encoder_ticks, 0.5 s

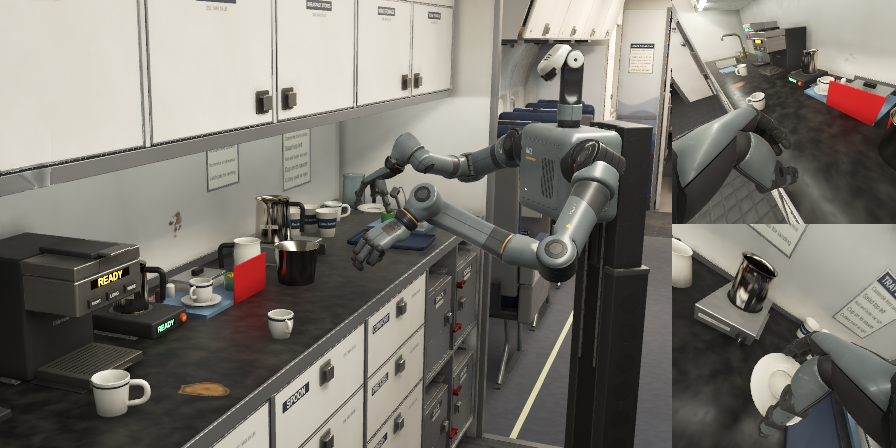R joints 9 69 -11 132 35 -100 87, 500 -364 155, 3 2 -100, 67 -74 0, 92, tips 17 -9 123, 29 101 125, 6 99 125, -14 43 56. L joints 33 33 -37 106 12 -77 95, 661 109 112, 29 -41 -86, -82 -57 0, 27, tips 17 -25 123, 25 -68 125, 6 -69 125, -13 -40 67. Torso joints 729. Base. Camera 1233 2113 664, -24 -95 -21, -97 24 0
2145,2833,1920,3553,2444,907,3041,92,17,-9,123,29,101,125,6,99,125,-14,43,56,2421,2423,1625,3249,2182,1168,3132,27,17,-25,123,25,-68,125,6,-69,125,-13,-40,67,729,0,0,2048

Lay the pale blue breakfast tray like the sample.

2136,2834,1928,3556,2446,910,3039,77,17,6,126,28,93,126,6,93,125,-13,43,56,2423,2421,1623,3248,2180,1166,3134,27,17,-25,123,25,-68,125,6,-69,125,-13,-40,67,729,-1,0,1891
